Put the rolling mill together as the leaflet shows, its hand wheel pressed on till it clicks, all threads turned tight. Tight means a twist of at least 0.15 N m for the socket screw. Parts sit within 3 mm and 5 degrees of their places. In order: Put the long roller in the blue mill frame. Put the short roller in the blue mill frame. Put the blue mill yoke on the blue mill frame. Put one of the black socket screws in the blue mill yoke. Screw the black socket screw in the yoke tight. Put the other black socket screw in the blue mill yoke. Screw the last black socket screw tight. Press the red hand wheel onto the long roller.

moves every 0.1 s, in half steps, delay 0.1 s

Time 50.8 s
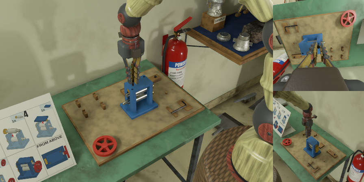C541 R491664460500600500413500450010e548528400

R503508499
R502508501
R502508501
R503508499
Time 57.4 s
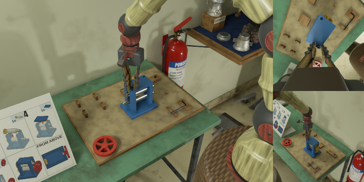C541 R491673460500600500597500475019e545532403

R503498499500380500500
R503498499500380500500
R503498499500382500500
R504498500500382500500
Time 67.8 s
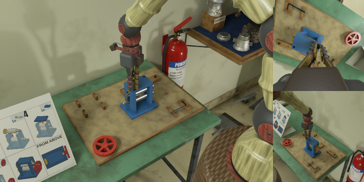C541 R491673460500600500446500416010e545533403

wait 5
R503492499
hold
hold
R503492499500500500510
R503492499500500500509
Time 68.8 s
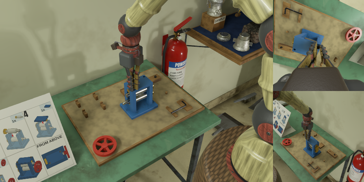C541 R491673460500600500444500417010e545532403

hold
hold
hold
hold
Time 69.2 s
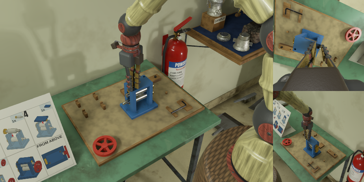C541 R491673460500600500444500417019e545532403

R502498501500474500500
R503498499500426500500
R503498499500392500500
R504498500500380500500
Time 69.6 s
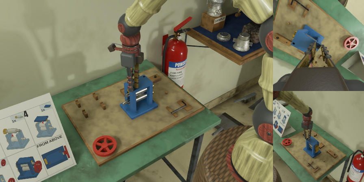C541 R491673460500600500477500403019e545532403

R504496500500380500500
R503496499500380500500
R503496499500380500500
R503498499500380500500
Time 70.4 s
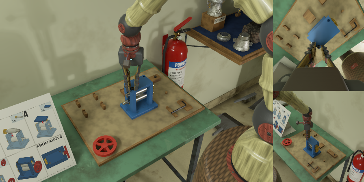C541 R491673460500600501600500498019e545532403

R504498500500380500500
R503498499500380500500
R503498499501378498500
R503496499501378498500
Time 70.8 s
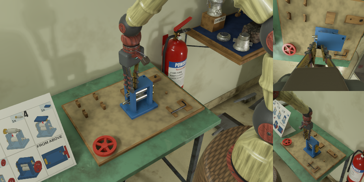C541 R491673460499600500564500577019e545532403

R503496499500380500500
R503496499500380500500
R503496499500380500500
R503496499500380500500
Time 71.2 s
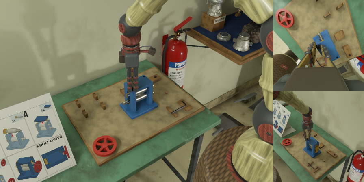C541 R491673460500600500479500598019e545532403

R502498501500380500500
R502498501500380500500
R503496499500380500500
R503496499500380500500
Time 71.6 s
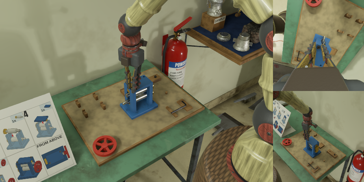C541 R491673460500600500411500545019e545533403

R503496499502380501500
R503496499502380501500
R503496499500406500481
R503498499500454500500
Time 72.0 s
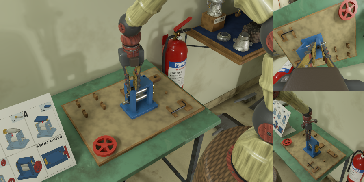C541 R491673460500600500408500460019e545532403

R503498499500488500500
hold
hold
hold
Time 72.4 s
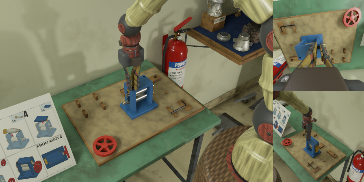C541 R491673460500600500413500450011e545532403

hold
hold
R503496499500526500500
R503496499500574500500
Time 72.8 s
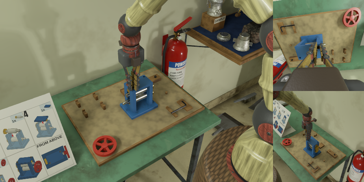C541 R491673460500600500412500452010e545532403

R504496500500608500500
R504496500500620500500
R504496500500620500500
R504496500500620500500
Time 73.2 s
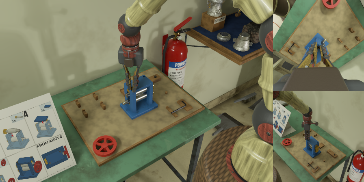C541 R491673460500600500404500528010e545532403

R505496498500620500500
R505496498500620500500
R505496498500620500500
R504496497500622500500
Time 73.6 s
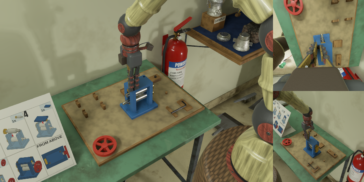C541 R491673460500600500472500596010e545532403

R504496497500622500500
R504496497500620500500
R504496497499620502500
R504496497499620502500
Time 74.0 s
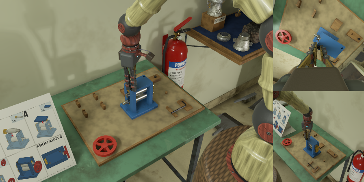C541 R491673460500600500548500587010e545533403

R502496496500620500500
R502496496500620500500
R502494496499620502500
R502494496499620502500
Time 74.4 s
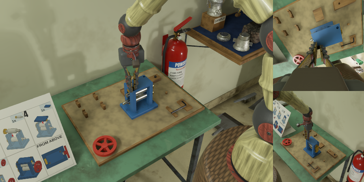C541 R492673460500600500599500517010e545532403

R502494496500620500500
R501494498500622500500
R501494498499622502500
R501494498499620502500
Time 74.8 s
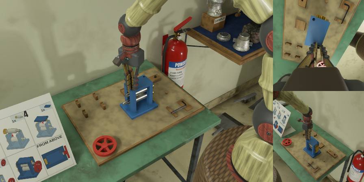C541 R492673460501600500574500433010e545532403

R501494498501620503500
R501494498502620501500
R501494498500620500500
R500494500499620502500
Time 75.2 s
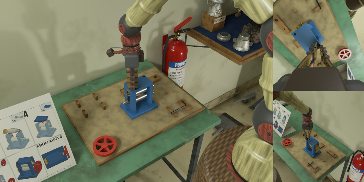C541 R491673460500600500495500400010e545532403

R502494501499594502500
R503494499500546500500
hold
hold
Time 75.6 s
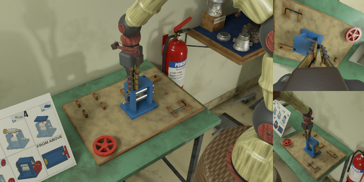C541 R491673460500600500444500417010e545533403

hold
R503494499502500501510
R503494499502500501509
hold
hold
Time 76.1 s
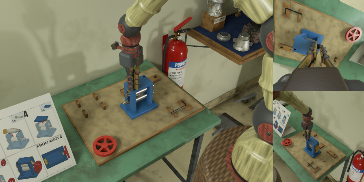C541 R491673460500600501444501417010e545532403

hold
hold
R503498499500474500500
R503498499500426500500
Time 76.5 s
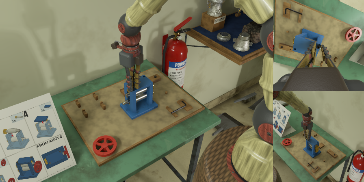C541 R491673460500600501446501416019e545532403

R503498499498392499500
R504498500498382499500
R504496502500380500500
R503496499500380500500
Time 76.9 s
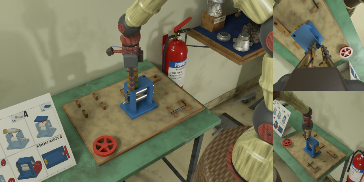C541 R491673460500600500510500400019e545533403

R503496499500380500500
R503498499500378500500
R503498499500378500500
R503498499500380500500
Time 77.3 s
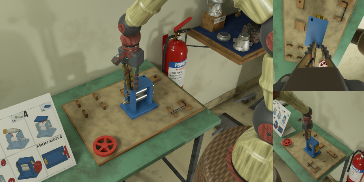C541 R491673460500600500584500446019e545532403

R503496499500380500500
R503496499500380500500
R503496499500380500500
R504496500500380500500
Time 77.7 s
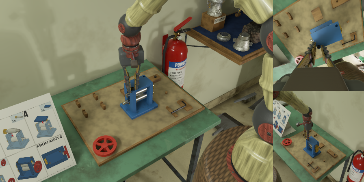C541 R491673460500600500595500532019e545532403

R504496500500380500500
R502498501500380500500
R502498501501380498500
R503498499501380498500
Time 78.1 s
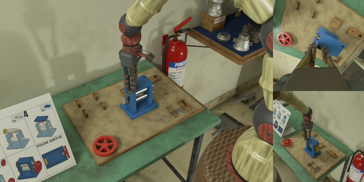C541 R491673460500600500535500594019e545532403

R503496499500380500500
R503496499500380500500
R503496499500380500500
R503496499500378500500
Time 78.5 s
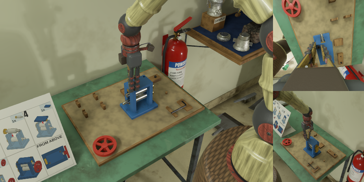C541 R491673460500600500449500586019e545532403

R503496499500378500500
R503498499500380500500
R503498499500380500500
R503496499500380500500
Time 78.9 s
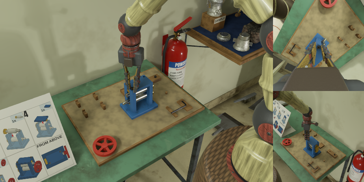C541 R491673460500600500401500513019e545532403

R503496499500406500481
R503496499500454500500
hold
hold
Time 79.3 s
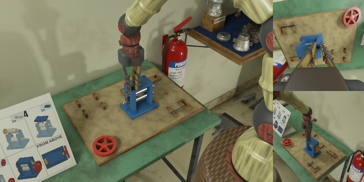C541 R491673460500600500413500450019e545532403

hold
hold
hold
hold
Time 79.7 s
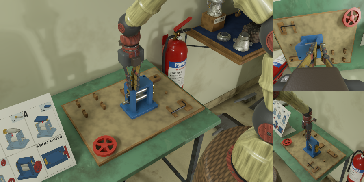C541 R491673460500600500413500450010e545532403

hold
hold
R504496500500526500500
R504496500500572500500
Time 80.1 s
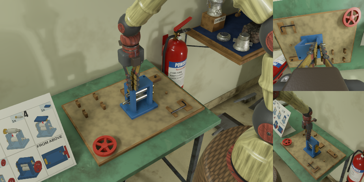C541 R491673460500600500413500450009e545532403

R504496500500606500500
R505496498500618500500
R505496498500618500500
R504496497500618500500
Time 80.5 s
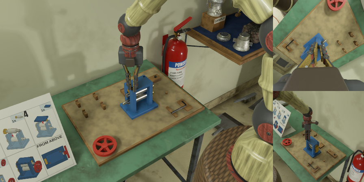C541 R491673460500600500401500516008e545532403

R504496497500620500500
R504496497500620500500
R504496497499618502500
R504496497499618502500
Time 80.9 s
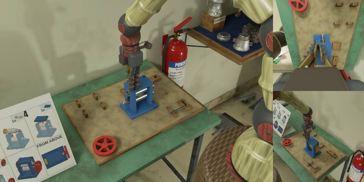C541 R491673460500600500459500591008e545532403

R504496497500618500500
R502496496500618500500
R502496496499620502500
R502496496499620502500
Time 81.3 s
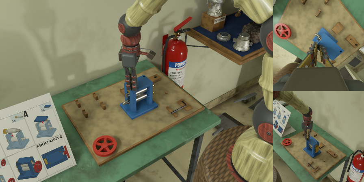C541 R491673460500600501534499594008e545532403

R502496496499618502500
R502496496499618502500
R501496498499604502500
R501496498499578502500
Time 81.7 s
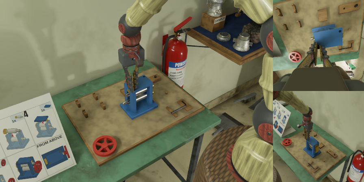C541 R492673460500600501594500533008e545532403

R501496498499558502500
R501496498499552502500
R501496498499552502500
R501496498500552500500
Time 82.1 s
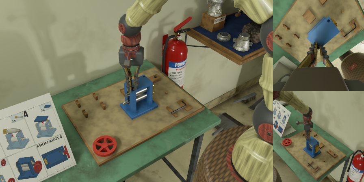C541 R492673460500600500599500484008e545532403

R501496498500550500500
R501496498499550502500
R501496498499550502500
R501496498500550500500
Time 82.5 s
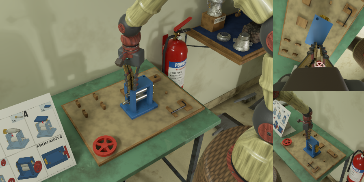C541 R492673460500600500585500448008e545533403

R501496498502552501500
R501496498502552501500
R502496501499544502500
R503496499500498500500
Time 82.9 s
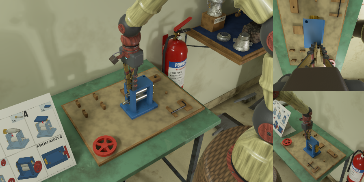C541 R491673460500600501557500418008e545533403

hold
hold
hold
hold
R503496499500514500500
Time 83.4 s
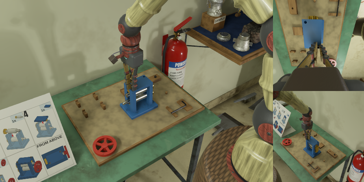C541 R491673460500600501561500420008e545532403

R503496499500530500500
R503498499500538500500
R503498499500538500500
R503498499499528502500
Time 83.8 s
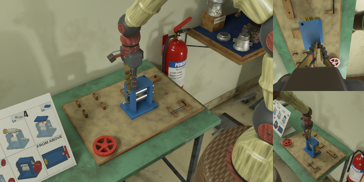C541 R491673460501600500546500411009e545533403

R503498499499520502500
R503498499502516501500
R503498499502514501500
R503498499500514500500
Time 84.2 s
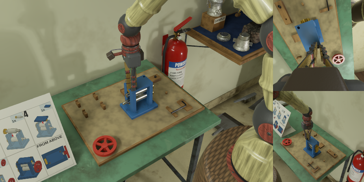C541 R491673460500600500531500405009e545533403

R503498499500514500500
R503498499500514500500
R503498499500514500500
R504498497500514500500
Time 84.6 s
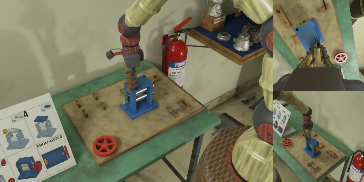C541 R491673460501600501522500403010e545533403

R504498497500512500500
R504498497499512502500
R505498498499516502500
R505498498500524500500
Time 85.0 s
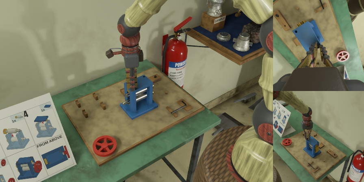C541 R491673460500600501512500401010e545532403

R504498497500534500500
R504498497498538499500
R505498498498538499500
R505498496500538500500
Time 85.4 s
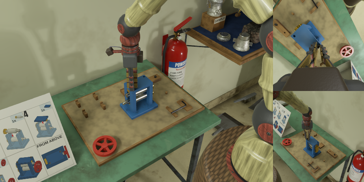C541 R491673460500600500492501400010e545533403

R505498496500540500500
R505498496498538499500
R505498496498536499500
R506496494500524500500
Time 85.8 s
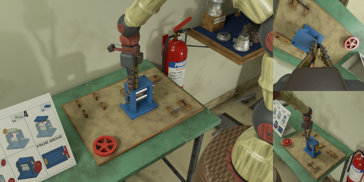C541 R491673460501600500465501406010e545533403

hold
R506498494498502499500
hold
R503496499500500500500
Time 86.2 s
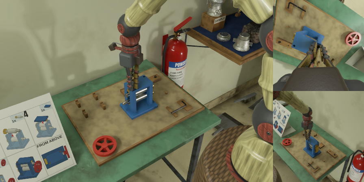C541 R491673460500600501456501410010e545532403

hold
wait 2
R503498499
hold
hold
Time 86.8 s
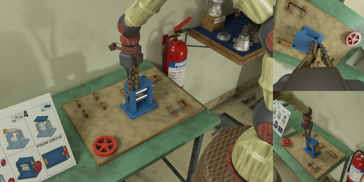C541 R491673460500600501456501410010e545533403

hold
R503498499500500500510
R503498499500500500507
hold
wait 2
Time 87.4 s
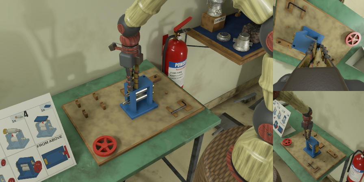C541 R491673460500600501456501410018e544533403

R503496499498472499500
R505496496498428499500
R505496496500398500500
R504496497500390500500
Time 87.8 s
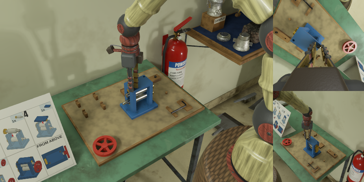C541 R491673460501600500499500400018e545533403

R504496502500388500500
R504496502500388500500
R504496502500388500500
R502496501500390500481
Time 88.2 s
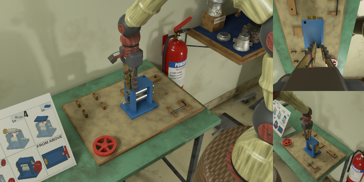C541 R491673460500600501566500425018e545533403

R502498501500418500500
R503498499500462500500
hold
hold
